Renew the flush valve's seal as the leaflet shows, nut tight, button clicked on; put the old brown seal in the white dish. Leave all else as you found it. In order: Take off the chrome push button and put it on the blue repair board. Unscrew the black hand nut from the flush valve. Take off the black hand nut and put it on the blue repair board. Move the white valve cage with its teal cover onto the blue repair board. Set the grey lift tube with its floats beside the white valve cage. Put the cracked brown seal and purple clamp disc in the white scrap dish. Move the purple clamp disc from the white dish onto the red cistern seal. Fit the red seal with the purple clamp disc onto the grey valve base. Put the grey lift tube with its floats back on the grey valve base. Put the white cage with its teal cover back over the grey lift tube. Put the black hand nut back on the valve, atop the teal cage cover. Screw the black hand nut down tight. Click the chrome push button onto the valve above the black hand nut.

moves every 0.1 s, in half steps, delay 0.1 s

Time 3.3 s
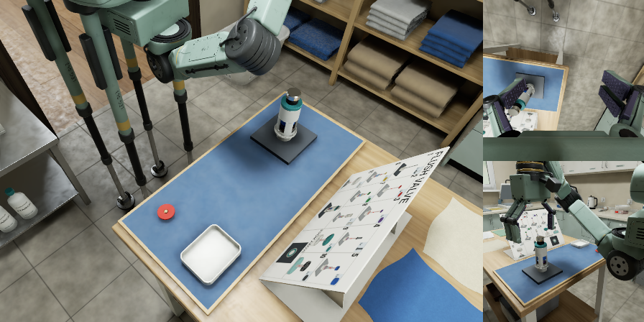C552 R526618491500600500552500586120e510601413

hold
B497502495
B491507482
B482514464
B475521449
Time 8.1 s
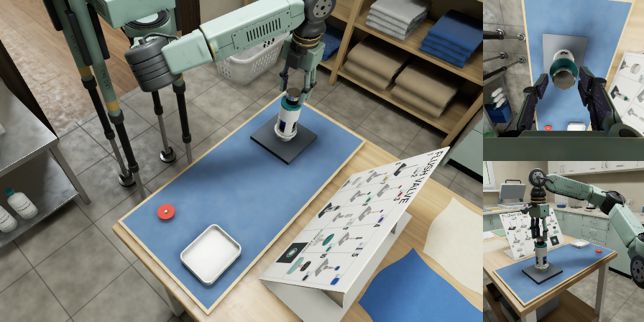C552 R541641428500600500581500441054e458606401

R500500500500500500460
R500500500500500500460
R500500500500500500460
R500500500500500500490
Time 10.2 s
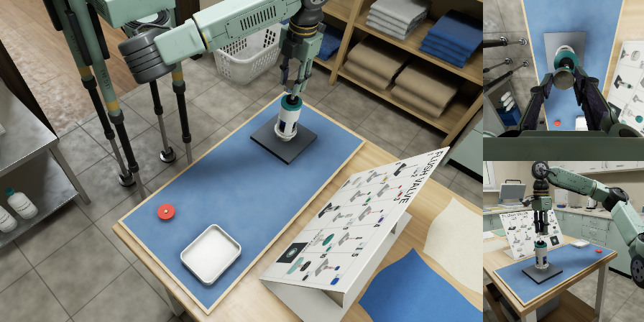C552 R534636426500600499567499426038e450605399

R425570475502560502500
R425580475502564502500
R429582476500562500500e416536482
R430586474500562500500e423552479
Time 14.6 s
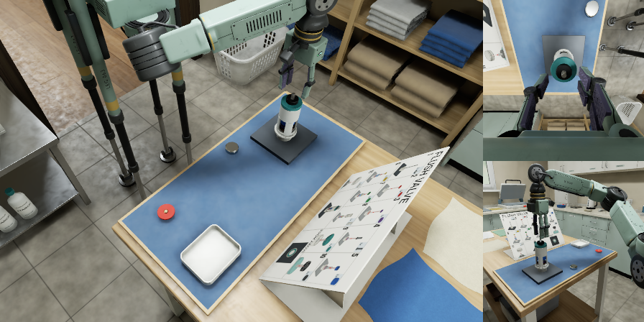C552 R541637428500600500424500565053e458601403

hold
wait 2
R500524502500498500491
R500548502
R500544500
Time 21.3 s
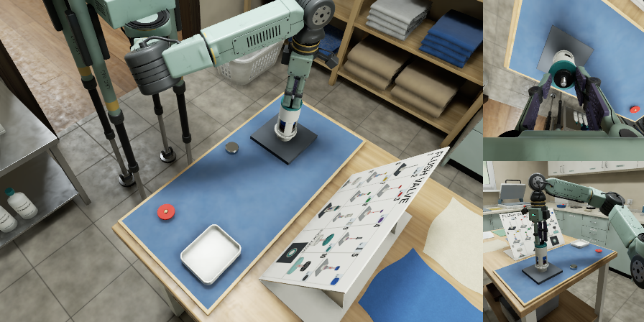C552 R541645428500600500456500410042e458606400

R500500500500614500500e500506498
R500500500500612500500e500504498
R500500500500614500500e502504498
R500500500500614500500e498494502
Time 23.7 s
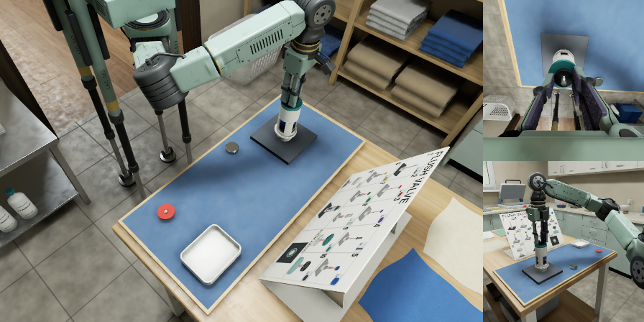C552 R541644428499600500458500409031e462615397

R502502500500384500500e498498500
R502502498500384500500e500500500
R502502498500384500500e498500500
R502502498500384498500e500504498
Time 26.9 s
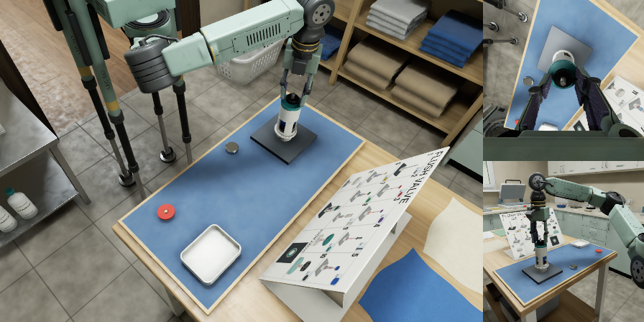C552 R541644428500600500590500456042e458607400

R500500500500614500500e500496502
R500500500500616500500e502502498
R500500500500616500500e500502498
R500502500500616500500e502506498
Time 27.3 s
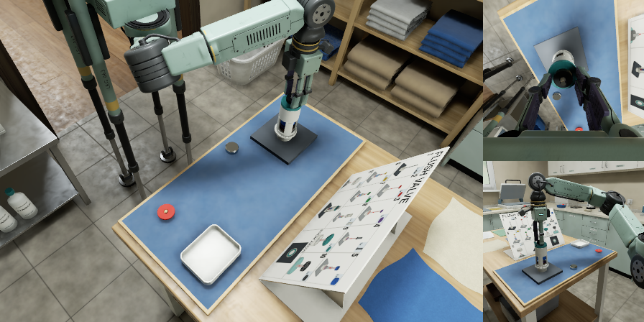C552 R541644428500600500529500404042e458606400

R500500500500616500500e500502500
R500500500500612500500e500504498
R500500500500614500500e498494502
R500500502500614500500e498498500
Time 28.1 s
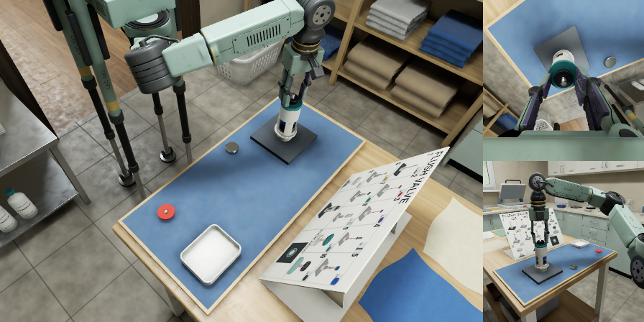C552 R541644428500600500402500480042e458607400

R500500500500616500500e500500500
R500502500500616500500e495490505
R500502500500606500500
R500498500500568500500
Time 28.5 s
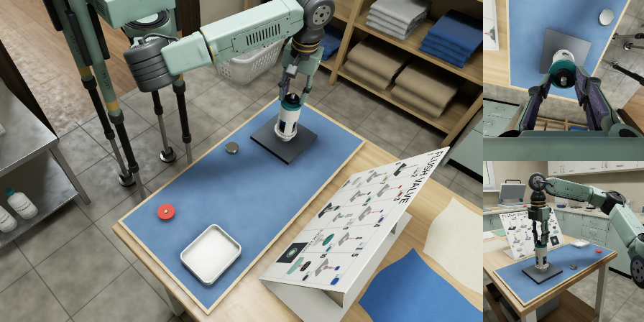C552 R541645428500600500418500558042e457604401

R500498500500528500500
hold
hold
R500500500500498500460
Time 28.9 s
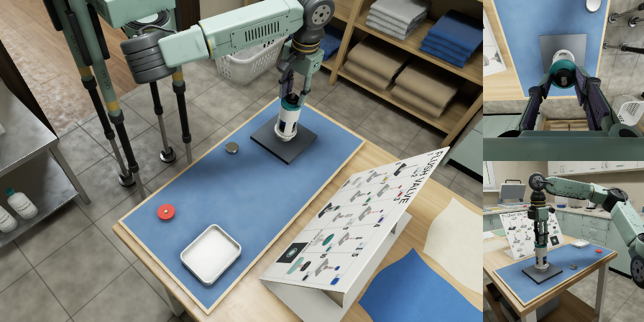C552 R541644428500600500426500568042e456602402

R500500500500490500460
R500500500500452500460
R500500500500412500462e516538483
R500500500500390500500
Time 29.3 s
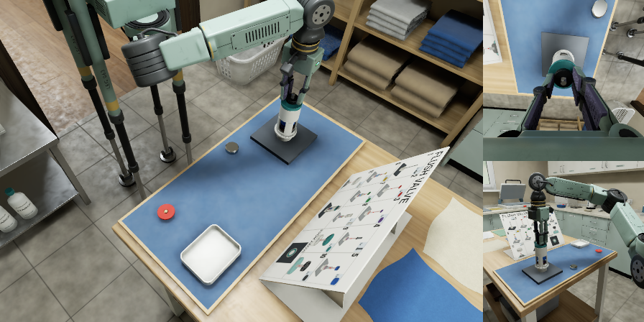C552 R541644428500600500409500540031e458606400

R500500500500386500500
R500500500500382500500
R500500500500386500500
R502500500500386500500e509520494
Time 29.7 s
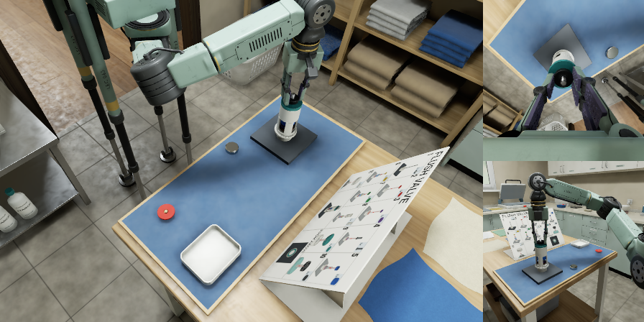C552 R541644428500600500408500460030e461614398

R502500500500384500500e507512497
R502500500500388500500e498498500
R502500500500388500500e500502500
R502500500500386500500e496496501
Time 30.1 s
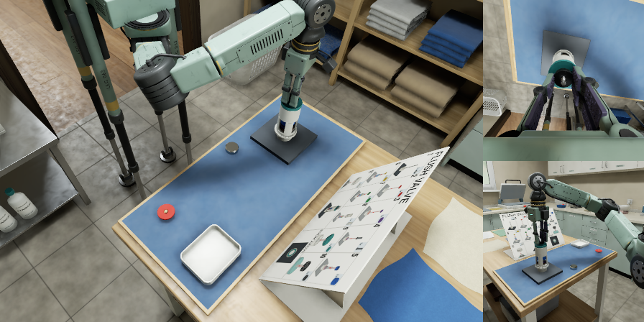C552 R541644428500600500468500405030e462615397

R502500500500386500500e500502500
R502500500500386500500e498494502
R502500500502386500500e502504498
R502500500502384500500e498494502
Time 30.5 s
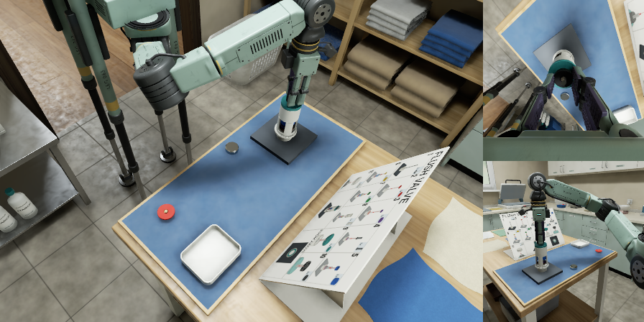C552 R541644428500600500548500412030e462615397

R502500500500386500500
R502500500500384500500e498496502
R502500500500386500500e500500500
R502500500500384500500e498492502
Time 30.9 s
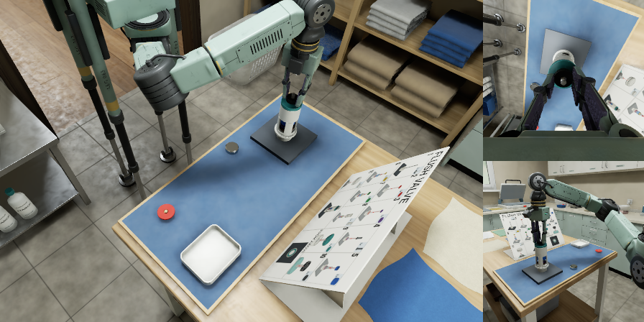C552 R541644428500600499597500477030e462615397

R502500500500386500500e502500500
R502500500500386500500e498494502
R502500500500386500500e502502500
R500500500500386500500e500496502
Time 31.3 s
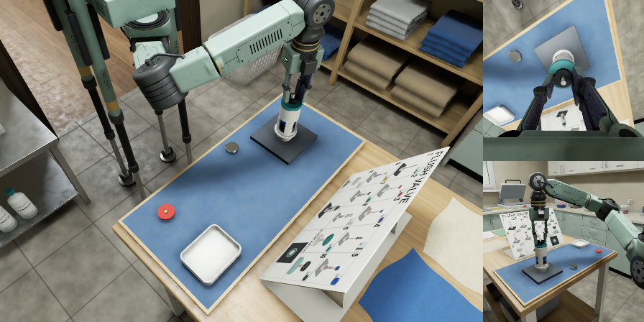C552 R541644428500600500583500555030e462615397

R500500500500384500500e504506499
R500500500500386500500e502500500
R500500500500392500500e502500500
R500500500500430500500
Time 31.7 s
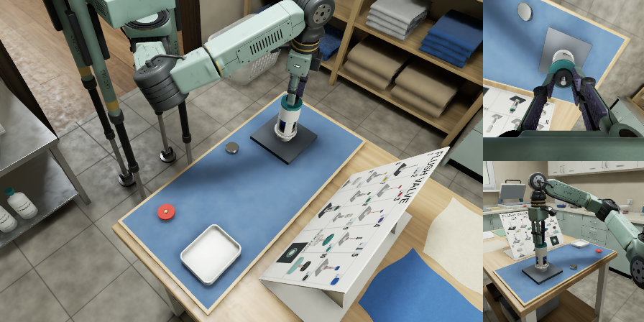C552 R541644428500600500516500599030e462615397

R500500500500474500500
hold
hold
R500500500500500500511
R500500500500508500500
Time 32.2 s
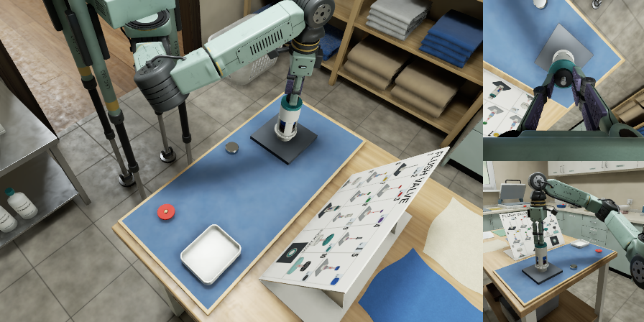C552 R541644428500600500505500600030e462616397

R500500500500546500500
R500500500500588500500
R500500500500608500500
R500500500500614500500e481454517
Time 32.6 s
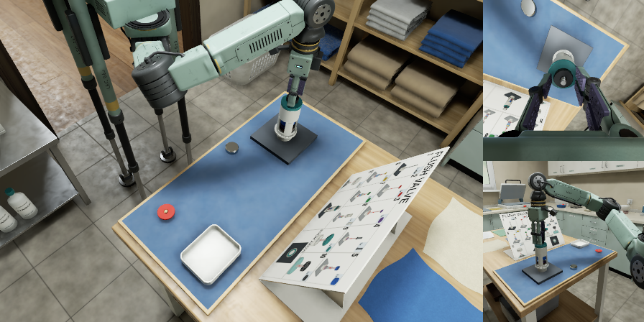C552 R541644428500600500545500589042e460611398

R500500500500616500500e488468512
R500498500500616500500e495484507
R500500500500614500500e498496502
R500500500500614500500e498496502
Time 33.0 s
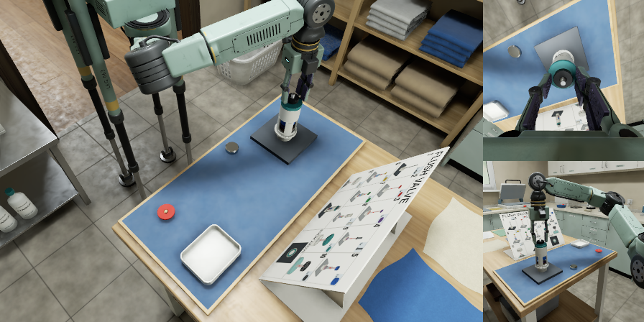C552 R541644428500600500597500526042e458606400

R500500500500614500500e500504498
R500500500500616500500e500502500
R500500500500616500500e500504498
R500500500500616500500e498496502
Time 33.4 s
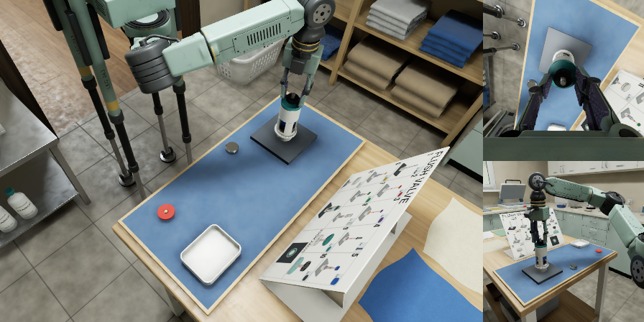C552 R541644428500600500585500447042e458606400

R500500500500616498500e498500500
R500500500500616500500e500504498
R500500500500614500500e500500500
R500500500500614500500e500504498
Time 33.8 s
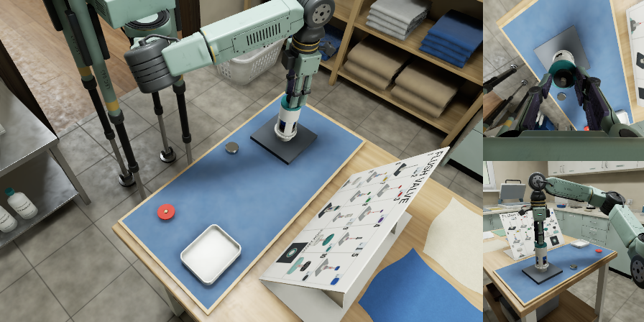C552 R541644428500600500517500401042e458606400

R500500500500614500500e498496502
R500500500500614500500e500500500
R500500500500614500500e498498500
R500500500500614500500e500504498
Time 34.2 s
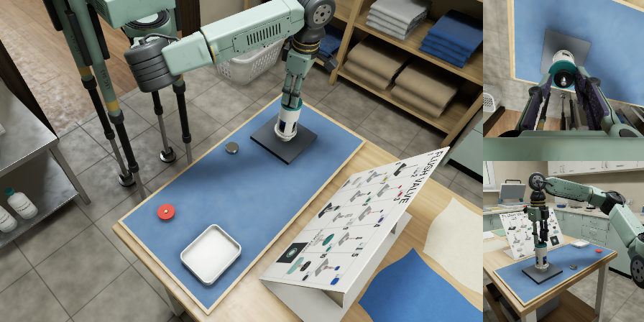C552 R541644428500600500438500421042e458606400

R500500500500614500500e500504498
R500500500500616500500e500500500
R500500500500616500500e498498502
R500500500500614500500e497494504
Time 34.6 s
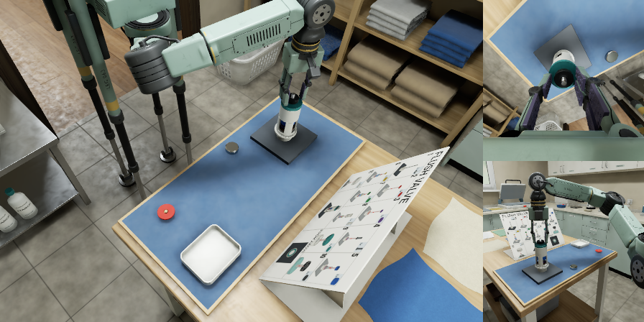C552 R541644428500600500400500492042e458606400

R500500500500614500500e498496502
R500500500500608500500e498494502
R500500500500570500500
hold
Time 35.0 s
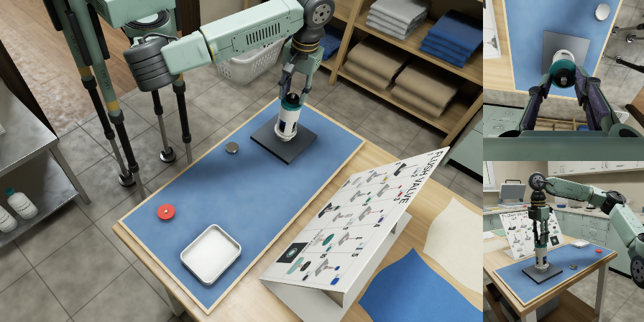C552 R541644428500600500423500564042e457605401

R500500500500504500500
R500500500
R500500500500500500460
R500500500500500500460
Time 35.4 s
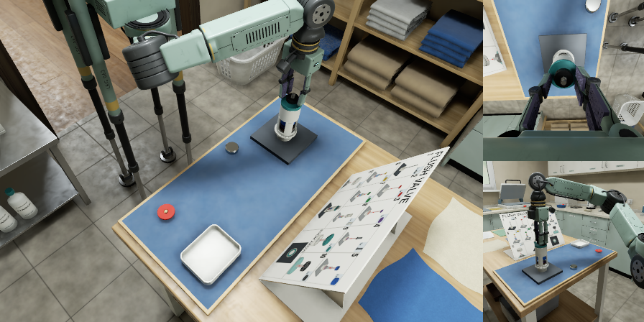C552 R541644428500600500427500568038e457605401

R500500500500492500460
R500500500500454500500
R500500500500412500500e517536485
R500500500500390500500
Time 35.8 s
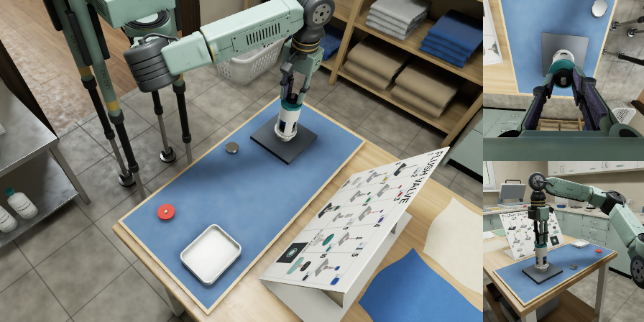C552 R541644428500600500409500542031e459608399

R500500500500386500500
R500500498500386500500
R500500498500384500500e509518496
R502500498500384500500
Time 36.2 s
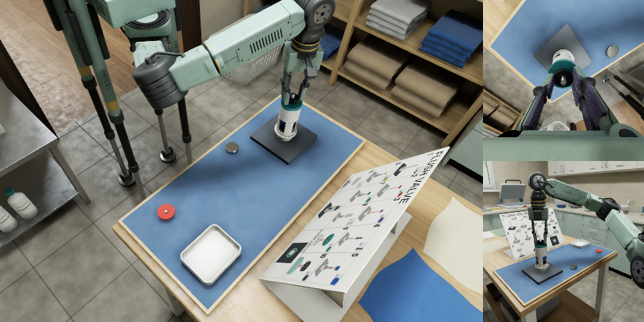C552 R541644428500600500408500460031e462615397

R502500500500386500500e500500500
R502500498500386498500e498498500
R502500498500384498500e494492501
R502500498500384500500
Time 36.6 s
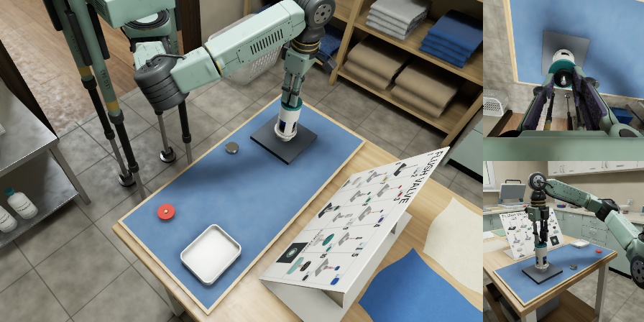C552 R541644428500600500468500405031e462615397

R502500500500386500500e498496502
R502500500500384498500e498498500
R502500500500388498500e496494501
R502500500500384500500e502500500
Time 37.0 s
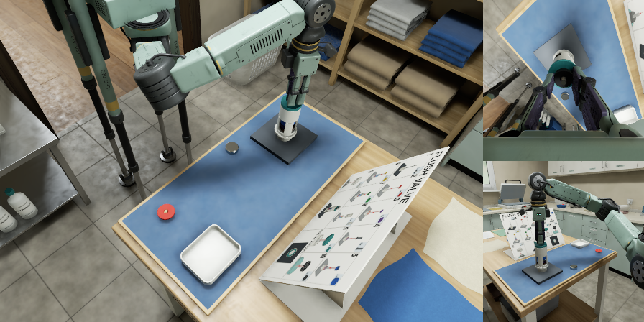C552 R541644428500600500547500412031e462615397

R502500500500384500500e498494502
R502500500500386500500e502504498
R502500500500384500500e498496502
R502500500502384500500e502502500
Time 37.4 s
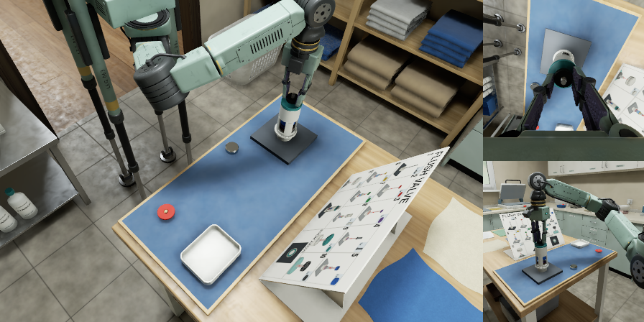C552 R541644428500600499597500477031e462615397

R502500500502386500500e498496502
R502500500500384500500e502502500
R500500502500382500500e498496502
R500500502500384500500e502504498
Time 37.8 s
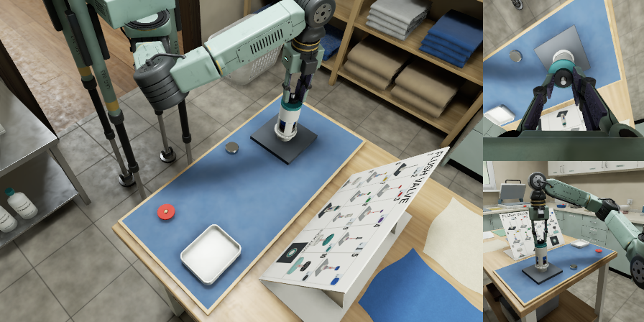C552 R541644428500600500583500556031e462615397

R500500500500384500500e498494502
R500500500500386500500
R500500500500394500500e509516496
R500500500500430500500
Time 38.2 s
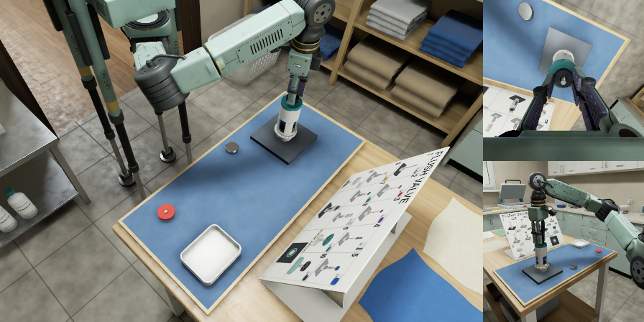C552 R541644428500600500516500599031e463617397

hold
hold
R500500500500500500500
R500500500500500500510
hold
